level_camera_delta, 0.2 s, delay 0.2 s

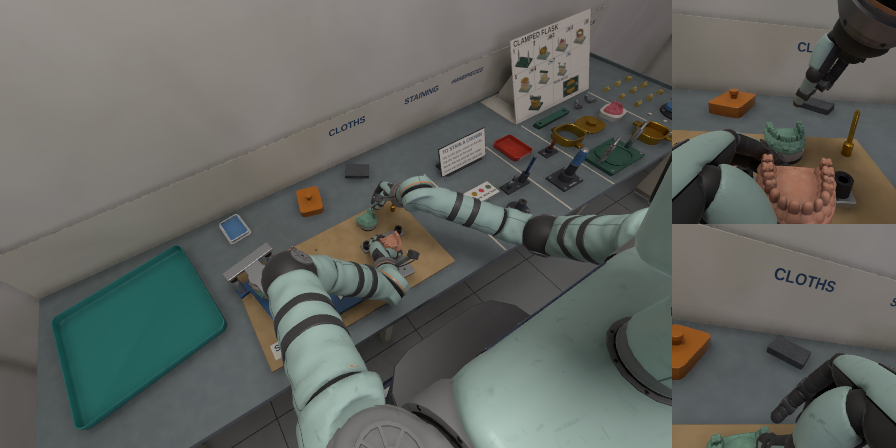R 56 722 596, -47 88 1, 1 0 100, 5, tips 13 27 104, 13 52 105, 6 37 62. L 96 768 479, 52 64 56, 73 0 -68, 50, tips 12 -8 105, 20 -71 105, 5 -70 105. Base. Camera 827, -6 80 59, 100 8 0

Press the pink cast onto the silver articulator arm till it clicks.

R500500500500500500499t500500500i500500500m500500500 L505504498500499499485t502479497i499512499m500511498 B500500500
